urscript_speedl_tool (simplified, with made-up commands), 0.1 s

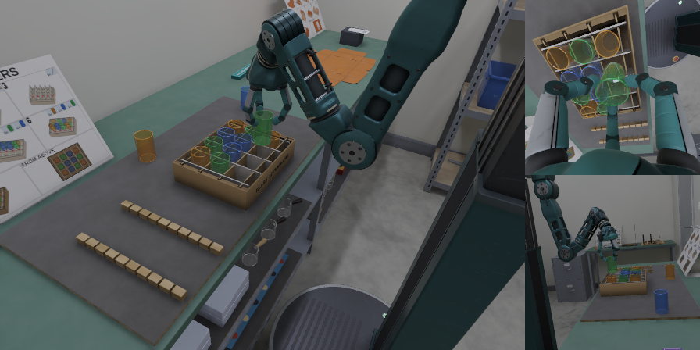R 22 396 757, -2 100 7, 28 7 -96, 43, tips 0 -30 152, 26 15 152, -25 15 152. Base. Camera 569, 3 61 79, 100 -5 0

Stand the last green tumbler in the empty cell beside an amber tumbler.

speedl(in_tool([0.010, 0.003, 0.090, -0.08, 0.03, 0.00]), a=5)
rq_move(205)
set_thumb([0.000, 0.000, 0.000])
set_index([0.000, 0.000, 0.000])
set_middle([0.000, 0.000, 0.000])
set_base([0.000, 0.000, 0.00])
